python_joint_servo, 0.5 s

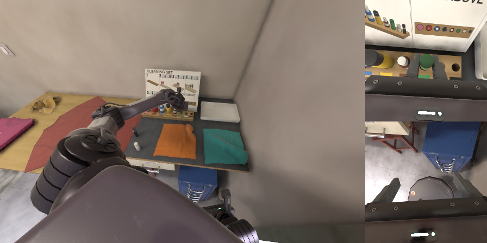R joints -43 2 -21 132 -36 -65 5, 243 26 46, 20 52 -83, 73 -65 -23, 110. L joints 36 56 -42 78 -42 -45 -76, 628 469 77, 53 33 -78, 52 -86 0, 23. Torso joints 841. Base. Head 38 48. Camera 115 51 670, 52 41 -75, 62 -79 0
right.servo_j([-0.747, 0.031, -0.361, 2.296, -0.626, -1.135, 0.095])
right.gripper.move(0.110)
left.servo_j([0.634, 0.984, -0.727, 1.366, -0.725, -0.777, -1.329])
left.gripper.move(0.023)
torso.move(0.841)
base.move(0.000, 0.000, 0.000)
head.move(0.667, 0.841)

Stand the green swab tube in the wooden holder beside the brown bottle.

left.servo_j([0.627, 0.975, -0.747, 1.346, -0.684, -0.767, -1.349])
left.gripper.move(0.019)
